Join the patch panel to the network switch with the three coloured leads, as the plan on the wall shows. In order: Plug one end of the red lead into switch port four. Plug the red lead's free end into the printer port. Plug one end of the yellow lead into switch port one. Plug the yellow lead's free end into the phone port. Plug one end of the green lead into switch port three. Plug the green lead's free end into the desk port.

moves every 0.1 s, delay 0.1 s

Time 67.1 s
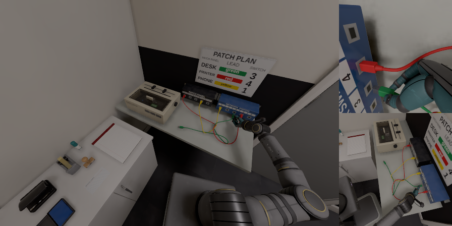C548 R617656386477502597500600498001t513530604i513549605m506538552e613621264

R502499507
R503499507
R504499507
R505499506
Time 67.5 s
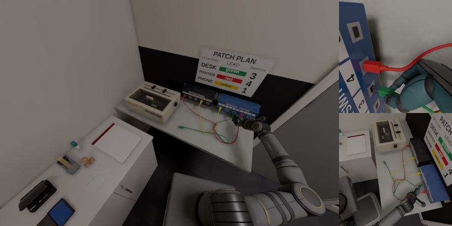C548 R618655388477503597498600497001t513530604i513549605m506538552e613621266

R505499505
R505499504
hold
hold
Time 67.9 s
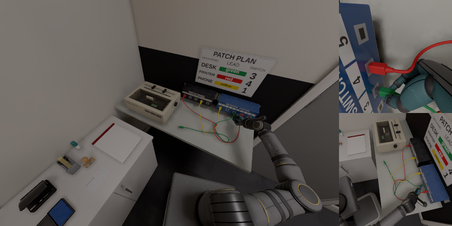C548 R619655390477503597498600497001t512530604i513549605m506538552e613622268

hold
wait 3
Rt503516494i503484494m500500501
R501500503t504527487i505473486m500499501
R502499504t506535479i508466478
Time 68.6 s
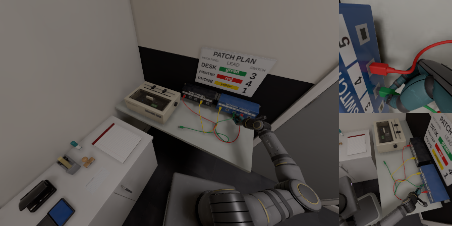C548 R619655390477503597498600497001t512531604i514550605m506538553e613622268

R503499505
R503499505
R503499505500500500500t507534479i508465477m500501499
R503499506
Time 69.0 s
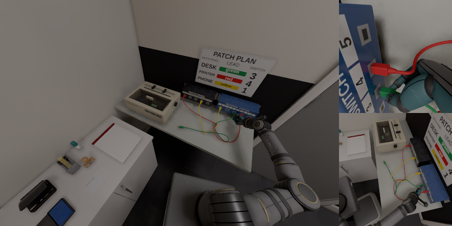C548 R620655391477503597498600497000t511532603i513550605m506537553e613622269

R503499507
R503499507
R503499508
R504499508
